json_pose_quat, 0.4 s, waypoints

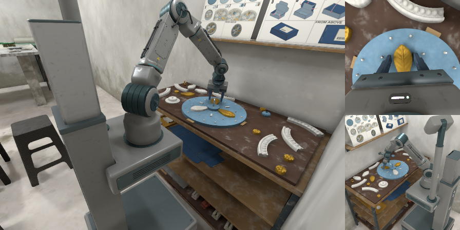R 615 64 55, 26 17 -95, 53 -85 -1, 62. Base. Camera -199 -502 458, 55 68 -49, 78 -62 2
{"arm": {"position": [0.615, 0.064, 0.055], "rotation": [0.047, -0.949, -0.273, -0.151], "gripper": 0.062}, "base": [0.000, 0.000, 0.000]}

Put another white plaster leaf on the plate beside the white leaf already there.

{"arm": {"position": [0.640, 0.098, 0.090], "rotation": [0.047, -0.949, -0.273, -0.150]}, "base": [0.000, 0.000, 0.001]}
